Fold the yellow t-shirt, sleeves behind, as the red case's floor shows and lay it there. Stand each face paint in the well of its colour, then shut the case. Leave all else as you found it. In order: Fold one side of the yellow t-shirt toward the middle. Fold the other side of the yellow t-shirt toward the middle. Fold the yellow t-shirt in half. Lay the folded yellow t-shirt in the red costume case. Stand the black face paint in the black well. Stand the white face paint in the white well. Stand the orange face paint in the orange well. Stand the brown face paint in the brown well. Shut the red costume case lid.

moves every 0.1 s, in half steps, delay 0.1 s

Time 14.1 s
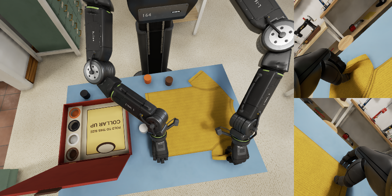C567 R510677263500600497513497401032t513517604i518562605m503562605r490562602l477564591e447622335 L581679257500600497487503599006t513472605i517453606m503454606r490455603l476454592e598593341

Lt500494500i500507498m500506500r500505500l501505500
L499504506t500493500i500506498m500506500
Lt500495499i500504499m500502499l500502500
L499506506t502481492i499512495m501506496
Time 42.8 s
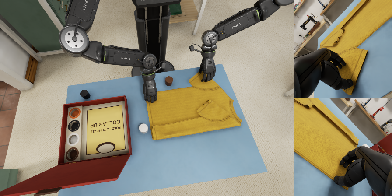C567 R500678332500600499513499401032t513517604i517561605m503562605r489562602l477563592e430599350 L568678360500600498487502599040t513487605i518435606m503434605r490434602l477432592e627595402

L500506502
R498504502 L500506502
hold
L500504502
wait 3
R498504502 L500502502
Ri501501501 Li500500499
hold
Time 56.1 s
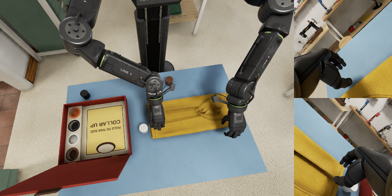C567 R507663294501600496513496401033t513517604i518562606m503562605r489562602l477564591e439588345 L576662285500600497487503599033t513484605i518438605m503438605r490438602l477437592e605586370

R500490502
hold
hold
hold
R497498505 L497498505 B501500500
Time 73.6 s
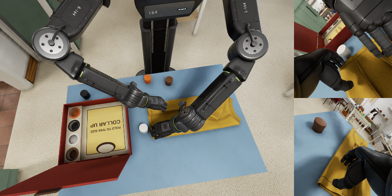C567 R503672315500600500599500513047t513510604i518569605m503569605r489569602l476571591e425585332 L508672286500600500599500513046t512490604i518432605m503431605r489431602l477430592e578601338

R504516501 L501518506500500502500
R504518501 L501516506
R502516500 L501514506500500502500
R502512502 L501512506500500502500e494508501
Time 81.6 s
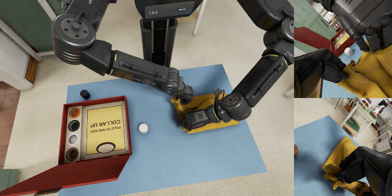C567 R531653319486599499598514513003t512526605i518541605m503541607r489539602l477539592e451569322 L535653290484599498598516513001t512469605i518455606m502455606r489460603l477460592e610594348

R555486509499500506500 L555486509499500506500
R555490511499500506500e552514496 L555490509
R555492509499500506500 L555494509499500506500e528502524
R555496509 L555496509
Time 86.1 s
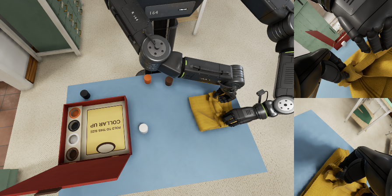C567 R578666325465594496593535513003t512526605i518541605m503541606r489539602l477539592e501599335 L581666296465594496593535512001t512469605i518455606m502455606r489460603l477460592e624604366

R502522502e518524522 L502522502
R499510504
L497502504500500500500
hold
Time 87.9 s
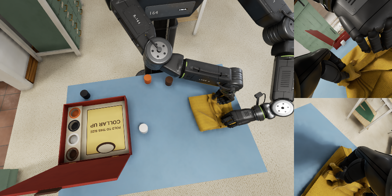C567 R578671325463593495592537512003t512526605i518541605m503541606r489539602l477540592e503604338 L582671296463593496592537512001t512469605i518455606m502455606r489460603l476459592e622607365

R500496502502500492500t500482499i499527500m500527499r499527501l500527500 L502496502502500492500t500524500i500476499m501477499r499475499l501471500
R500496502502500492500t500476500i499523499m501522498r501518499l502520499 L500496502500500492500t500528500i500479498m502480499r501483499l503479498
R501496504502500490500t500485500i499514499r502508499l501509498 L502496502500500490500t500516500i500488498m502490500r502492498
R499496504500500490500t500495500m500504499r502505499l502505499 L502494502500500490500t500505500m501497500r502494499l501497499
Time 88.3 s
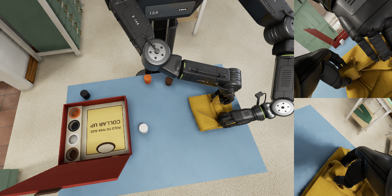C567 R579671325467594496593534513041t513513604i518565606m503567606r488566603l475568593e501605338 L582671297467594496593533512042t513487605i518434606m503432605r488435603l476431593e623606365

R500496502500502490500i500502500 L502494502502500490500i500499500
R500496502500502488500 L502496502502500490500r500497500
R502496502502500488500 L502496502502500488500
R502498502502500488500l500501499 L502496502500500488500
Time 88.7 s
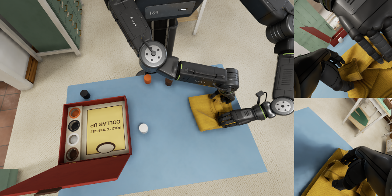C567 R579670325472596496595528512051t512508604i518571605m503571605r490571602l477573592e498606336 L583670297472596497595528512051t512492605i518429605m504429605r490429602l476428592e624604365

R500498502502500490500 L502494502500500490500
R500496502502500490500l500500499 L499496504500500490500
R500496502500500492500l500499500 L500496502502500492500
R500496502500500492500 L500496502502500492500
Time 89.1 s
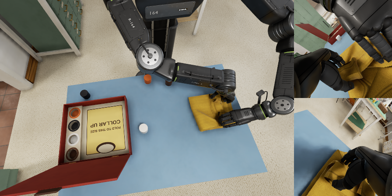C567 R580670325478598498597522513051t512508604i518571605m503571605r490571602l477574591e496607336 L584670297479598497597522513051t512492605i518429605m504429605r490429602l476428592e625603365

L500496502501500494500
R499498504501500496500
hold
hold
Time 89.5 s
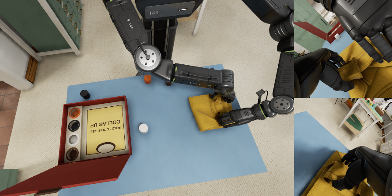C567 R580670325482598498598518513051t512508604i518571605m503571605r490571602l477573592e494608335 L584669297482598498598518513050t512492605i518429605m504429605r490429602l476428592e625602365

R498498502
hold
Rt500498500i500502500m500502500r500503500l500503500 Lt500503500i500497500m500497500r500496500l501499500
R494498501500500498500t500492500i500508500m500508500r500509500l500505499 L495498503501500496500t500509500i500491500m500491500r500491500l500492498
R492498500501500494500t500487500i500513500m500513500r500514500l500509497 L493498503501500494500t500514500i500486500m500486500r500486500l500488496
R488498500502500492500t500487500i500512500m500512500r500512500l500510496 L489498504500500492500i500490501m500488500r500488500l500489496
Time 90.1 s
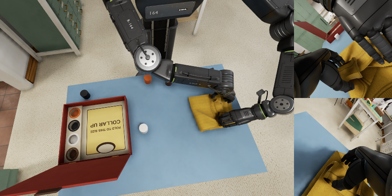C567 R581670325482598498598518513055t512506604i518574605m503574605r490574603l477576591e494608335 L584670297483598498598517513056t512495605i518426605m504426605r490425603l477425592e625601365

R486500499500500490500t500492500 L487498503500500492500i500494500
R486500499500500490500 L487498503500500490500i500498500
R488500498500500488500 L487500503500500488500t500501500
R490500498502500488500 L489502504502500488500
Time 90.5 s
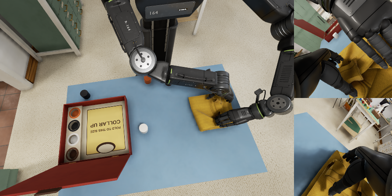C567 R579670325488599498598513513080t512493604i518586605m503585605r490586603l477585588e490610334 L583670297488599499598512513079t512506605i518415606m504415605r490414603l477415587e625600365

R492502498502500488500 L491502504502500488500
R494506501502500488500 L493504505502500488500
R494508501500500488500 L495506505500500488500
R494510499500500488500 L495508505500500488500
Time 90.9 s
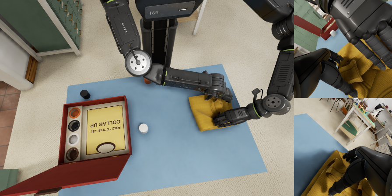C567 R578670324495600500599505513080t512493604i518586605m503585605r490586603l477585588e486612334 L582670297495600500599505513080t512507604i518414605m504414605r490414603l477415587e625599364

R496510499500500490500 L495510503500500490500e494492489
R496510501502500490500 L495510503502500490500
R496508501502500492500 L496508501502500492500
R496506501
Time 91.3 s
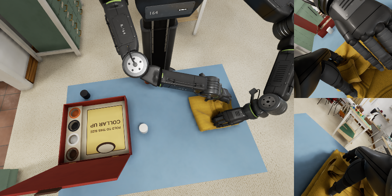C567 R578672324501600500599499513080t512493604i518586605m503585605r490586603l477585588e483615335 L581672298501600500599499513080t512507604i518414605m504414605r490414603l477415587e625598362

R498502502
hold
hold
hold
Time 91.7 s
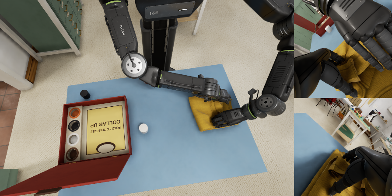C567 R578673324503600501599497513080t512493604i518586605m503585605r490586603l477585588e483616335 L581673298503600501599497513080t512507604i518414605m504414605r490414603l477415587e624598362

hold
R504498503500500498500t500503500i500497500m500496500r500499500l500498501 L502498502t500497500i500501500m500502500r500502500l500499500
R507496504t500509500i500492500m500491500r500493500l500493503 L507498504t500492500i500507500m500508500r500507500l500503502
R511496504499500496500t500512500i500488500m500487500r500489500l500490504 L511496504t500488500i500510500m500512500r500511500l500507504
R513496505499500496500t500511500i500489500m500487501r500489499l500488503 L515496505t500489500i500511500m500512500r500511500l500510504
R515496505499500496500t500511500i500489500m500488501r500490499l500488501 L515496505498500498500t500489500i500510500m500512500r500511500l500511503
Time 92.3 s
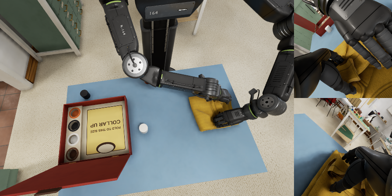C567 R579673324504600501599496513064t512501605i518578606m503577605r490580603l477577591e484616336 L583673298503600501599497513066t513499605i518421606m504421605r490420603l477417589e624597362

R515496505501500494500t500512500i500489500m500488500r500489500l499491499 L517496506t500488500i500511500m500512500r500511500l500512501
R517494506501500494500t500511500i500490500m500495500r500488500 L519496506t500489500i500510500m500511500r500511500l500510500
R519496506499500494500t500504500i500495500m500495500r500495500l499502499 L522496504t500496500i500506500m500505500r500505500
R522494504499500494500t500503500i500496500r500495500l500499500 L522496504t500497500i500505500m500504500r500505500l500500499
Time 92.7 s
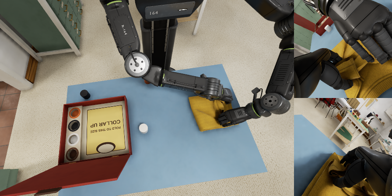C567 R582673325507600501599493513037t512514605i518564606m503563605r490566602l477563592e485616337 L586673299504600500599496513039t512486605i518434606m504436606r490434603l477434593e626597364

R522496504499500494500t501505499i500496499m500497499r500494500l500496500 L521496506500500498500t500496499i500504499m500502499r500506500l500504500
R522496504502500492500t501518496i500490498m500495498r500492500l500493500 L523496507t501483496i500510498m500506499r500508500l500506500
R521496506500500492500t502526492i500486496m500492497r500493500l500494500 L525496507501500496500t503473491i499515496m500509497r500507500l500508500
R521496506500500490500t501516495i500490498m500494499r500495500l500495500 L525498505t502481494i500511497m500507498
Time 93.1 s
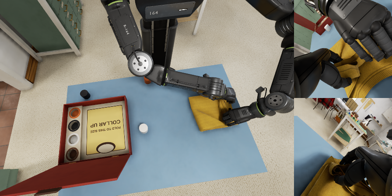C567 R586672325511599501599489513025t513521604i518558605m503560605r490559602l476560592e489617338 L590672299505600500599495513026t513479604i518441605m504440605r490441603l477439592e627597365

R523496507500500490500t500503499i500496499r500495500l501495500 L525498505501500496500t500495499i500505500m500504500r500505499l500505500
R524498505502502488500t500495502i500500501m500499501r500496500l500495500 L527498506501500494500t499505503i500500501r500504500l500505500
R524498505500502488500t500494503r500496500 L527496506t499507503r500504500
R522498504500500488500t500494503i500501501l500497500 L527496506499500494500t499506503m500501501r500504500l500504500
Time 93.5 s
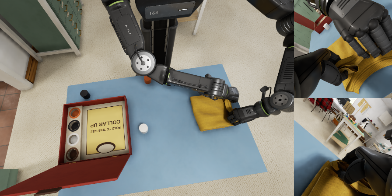C567 R591672326516599502598484513007t513533601i518550603m503554604r490552602l477554592e491618340 L595672300507600501599493513005t514465601i518449604m504447604r490447602l477446592e628596366

R521496506500500488500t500495502m500500501r500498500 L527496506499500494500t499505502i500500501
R522494504i500501501m500499501r500498500l500498500 L527494506499500494500i500499501l500502500
R523490507501500494500t500498501 L525490505501500494500t500502501i500500501m500501500r500502500l500502500
R521486506r500498500l500498500e525486505 L522484504501500494500r500502500l500502500
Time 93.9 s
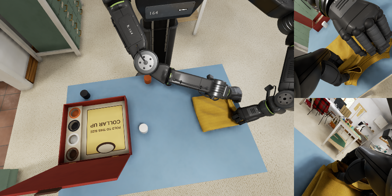C567 R595672326523597503597477513013t513527604i518552604m503554605r490549602l477551592e494619342 L600672301510599501599490513012t513472603i517448605m504447605r490451602l477449592e629596367

R517482506 L515480505501500494500r500502500
R509478504i500499500m500499500r500498500l500498500 L507478504m500501500r500502500l500502500
R502476502e502482488 L502478502
R498476502t500498500i500504500m500503500r500508500l500506500e499480484 L498478502500500498500
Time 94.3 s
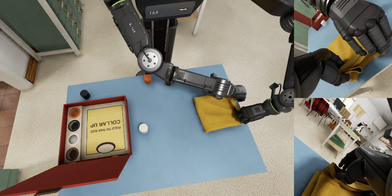C567 R599669327524597503596476513014t513526604i518552605m503553605r490547602l476549592e497617343 L604669301513599501598487513013t513473604i517448605m504448605r490453602l477452592e630594368

R496476501t500492500i500509500m500508500r500510500l500513500e495480483 L496476501m500501500
R496480501e497486487 L496480501e500486498
R496486501r500508500l501508500 L498486502
Rl501504500 Lr500501500
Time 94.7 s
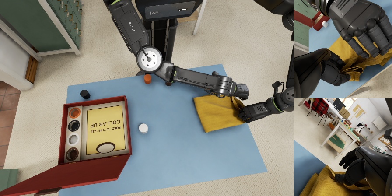C567 R599666327524597503596476513026t513520604i518558605m503559605r490556602l476559592e496614340 L604666301514599502598486513012t513473604i517448605m504449605r490454602l477453592e631592369

hold
L497498504
hold
hold
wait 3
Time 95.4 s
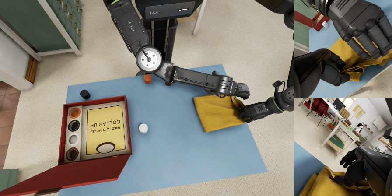C567 R599665327524597503596476513030t513518604i518560605m503560605r490561602l477563592e496613339 L604665301514599502598486513012t513474604i517448605m504449605r490455602l477453592e631591368

hold
R493494503500502502500 L498500502499500504500
R487490503 L496504501498500510500
R481484504499504506500 L494510501496500518500
R477482503499506506500 L494512501497500522500
R477478503498508508500 L494514501497500524500
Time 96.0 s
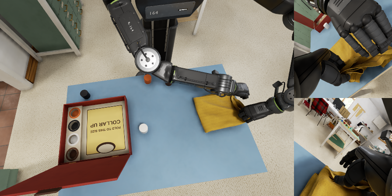C567 R597664327523597503597477512030t513518604i518560605m503560605r490561602l477563592e494613338 L603666301509600501599491513012t513474604i517448605m504449605r490455602l477453592e631592369

R475478503500508508500 L494516501497500524500
R474478505500506508500 L491516502495500524500
R474480505500506508500 L493516503495500524500
R479482504498506508500 L494512501496498522500
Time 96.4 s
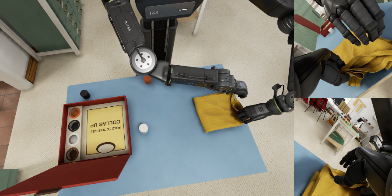C567 R593660327518598501598482507030t513518604i518560605m503560605r490561602l477563592e490610334 L602669301495600499599505513012t513473604i517448605m504449605r490455602l477453592e630597369

R481484502 L496510501498500518500
R487490503499502504500 L496506501
L495502503499500504500
hold
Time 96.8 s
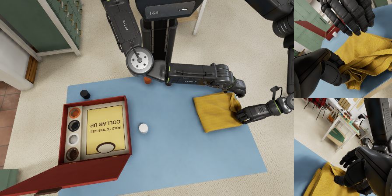C567 R590658327514599500599486505030t513518604i518560605m503560605r490561602l477563592e487608332 L601671301483599498598517513012t513473604i517448605m504449605r490455602l477453592e628601369

L497498504
L500498502
L500498502500500500500
hold
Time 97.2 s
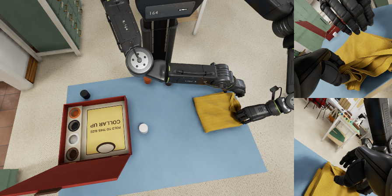C567 R590658327514599500599486505030t513518604i518560605m503560605r490561602l477563592e488608332 L601671301483599498598517513012t513473604i517448605m504449605r490455602l477453592e628601369

R498498502
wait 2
Lt500506501i501495501m499494501r499493501l499494501
Lt500517501i501483501m499483501r499482502l499483502
L498498502500500498500t500524501i500477501m500478501r500472501l500475500
L500498502501500496500t500521499i500478499m500478499r501473499l500477498
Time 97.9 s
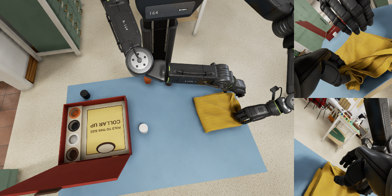C567 R590658327514599500599486505030t513518604i518560605m503560605r490561602l477563592e488608332 L601671301483599498598517513023t513479605i518443606m503443606r489448603l476446593e628601369

Lt500513499l501484496
L500496502501500496500m500493499l501491497
L500496502501500496500
L500496502501500496500
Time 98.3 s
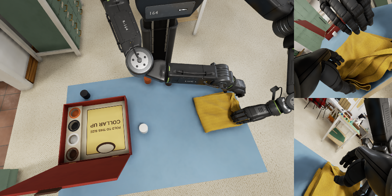C567 R590658327514599500599486505030t513518604i518560605m503560605r490561602l477563592e488608332 L601671301485599498598515513065t513499605i518421605m503422605r490422603l476423591e628600369

L500498502499500496500
L500498502499500496500
L499498504501500496500
L499496504501500496500
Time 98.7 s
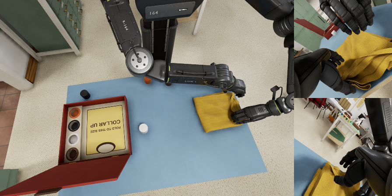C567 R590658327514599500599486505030t513518604i518560605m503560605r490561602l477563592e488608332 L602671301487599498598513513066t513500605i518421605m503422605r490421602l477420590e629600369

L500496502501500496500
hold
hold
hold
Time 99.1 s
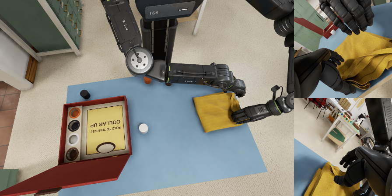C567 R590658327514599500599486505030t513518604i518560605m503560605r490561602l477563592e488608332 L602671301489599499599511513066t513500605i518421605m503422605r490421602l477420590e629599369

L504492503501500496500
L509484504501500494500
L511474504500500492500
L509470506500500490500
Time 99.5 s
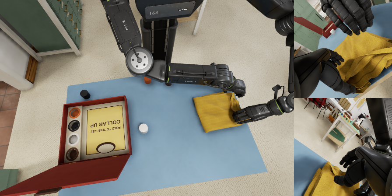C567 R590658327514599500599486505030t513518604i518560605m503560605r490561602l477563592e488608332 L603670301491600499599509513066t513500605i518421605m503422605r490421602l477420590e629598369

L504464503500500490500
L496462499502500492500e507474497
L491460496501500494500
L487462495501500494500
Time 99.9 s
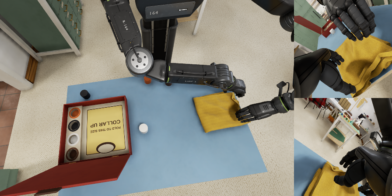C567 R590658327514599500599486505030t513518604i518560605m503560605r490561602l477563592e488608332 L604664301497600499599503513066t513500605i518421605m503422605r490421602l477420590e631595370

L485466495501500494500
L482472496
L486482497
hold
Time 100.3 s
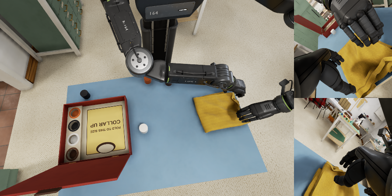C567 R590658327514599500599486505030t513518604i518560605m503560605r490561602l477563592e487608332 L602659300500600500599500513066t513500605i518421605m503422605r490421602l477420590e632591370

hold
hold
hold
R486498499t500494500i500506500m500506500r500506500l500506500 L484498501500500498500t500495500i500505500m500505500r500504500l500504502
R474498497500498500500t500489500i500511500m500511500r500511500l500509500 L468498497
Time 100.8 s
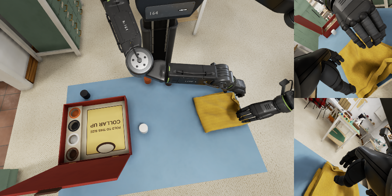C567 R590658327514599500599486505030t513518604i518560605m503561605r490561602l477563592e488608332 L601658299500600500599500513066t513500605i518421605m503422605r490421602l477420590e632591370

R458500493500496500500 L450498494t500495500i500505500m500505500r500504500l500504501
R450500494500494500500e460498488 L440500492501500496500t500499500i500501500m500501500r500504500l500503501
R444502493502494502500l500503500e454496486 L433500490t500490500i500505500m500503500
R440504492502494502500e451496488 L426502491499500496500t500498500i500502500m500502500r500501500
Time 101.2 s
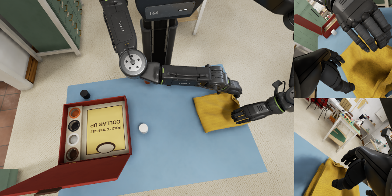C567 R584658326514599501599486507051t513507604i518571605m503571605r490571602l477572592e482608331 L594658298502600501599498513056t513495605i518426605m503427605r490426602l477425592e631591368

R437508491502494502500e449500489 L422504490499500496500t500493500i500504500m500502500r500501500
R435508491500492502500 L420506490t500502500i500499500
R434510492500492502500l500501499 L421508488501500496500t500502500
R435512491 L421508488501500496500i500499500e465502460
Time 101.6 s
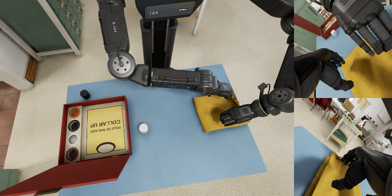C567 R573659324513599501599487511052t513507604i518571605m503571605r490572602l477574592e473608329 L581659296504600501599496513049t513490605i518429605m503429605r490428602l477426592e627591363

R438516491l500500499 L425512488501500496500e462502457
R442520492500498500500 L429516489499500496500
R446524495 L435524489499500496500
R452524494l500500501 L441526490499500496500
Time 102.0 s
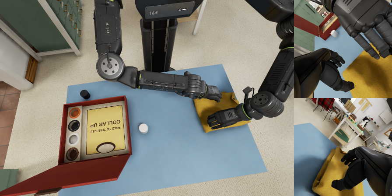C567 R563663322512599502598488513052t513507604i518571605m503571605r490572602l477574591e464609328 L568662294506600501599493513052t513492605i518428605m503429605r490428602l477426592e621592357

R458524495 L451528492
R466520497 L460524494501500496500
R478514499 L474516497
hold
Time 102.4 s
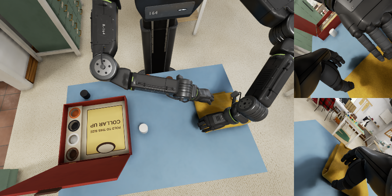C567 R556667321512599502598488513052t513507604i518571605m503571605r490572602l477574592e457611330 L560667292509600501599491513052t513492605i518428605m503429605r490428602l477426592e615595352

hold
hold
hold
hold
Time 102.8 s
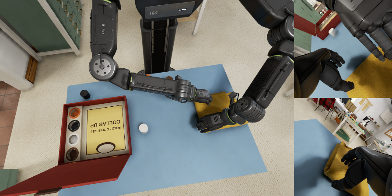C567 R555667321512599502598488513052t513507604i518571605m503571605r490572602l477574592e456611330 L559667292509600501599491513052t513492605i518428605m503429605r490428602l477426592e614595351

R500502500 L504502503
R502508500 L508506502
R504512499 L512510502
R504516499 L514512503
R504518501 L512516502
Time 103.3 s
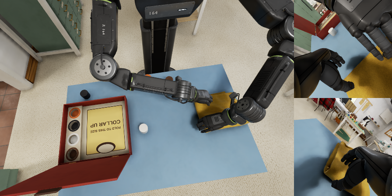C567 R556668321512599502598488513052t513507604i518571605m503571605r490572602l477574592e457611330 L560668292509600501599491513052t513492605i518428605m503429605r490428602l477426592e614596351

R502522500 L508520502
R500522502 L504522503
R500522502 L502522502
R500522502 L500522502
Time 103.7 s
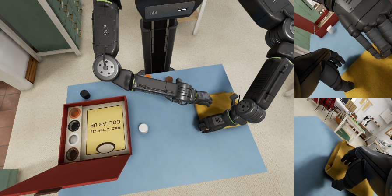C567 R557672320512599502598488513052t513507604i518571605m503571605r490572602l477574592e458613331 L562672292509600502599491513052t513492605i518428605m503429605r490428602l477426592e614598352

R500520502 L500522502
R500518502 L500520502
R498514502 L500516502
L498510502
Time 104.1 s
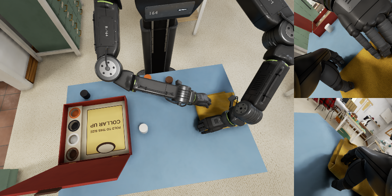C567 R557676320512599502598488513052t513507604i518571605m503571605r490572602l477574592e459615332 L563676292509600501599491513052t513493605i518428605m503429605r490428602l477426592e613600352

hold
hold
hold
R500502502 L500500502
Rm501501500 L500502502t500501500
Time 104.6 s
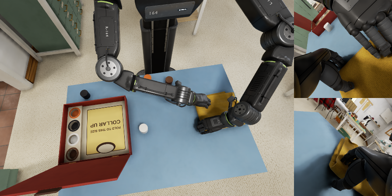C567 R557677320512599502598488513052t513507604i518571605m503571605r490572602l477574592e460616333 L562677292509600501599491513052t513493605i518428605m503429605r490428602l477426592e612601352

R500504502 L500506502
L500506502
L500506502
R499502504 L500506502
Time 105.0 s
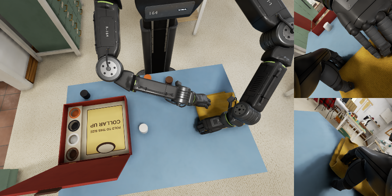C567 R557678320512599502598488513052t513507604i518571605m504572605r490572602l477574592e460616333 L563678292509600501599491513052t513493605i518428605m503429605r490428602l477426592e612601352

R500504502
R500504502i499501501m500501501
R500504502
Rm499501501 Lm500499500
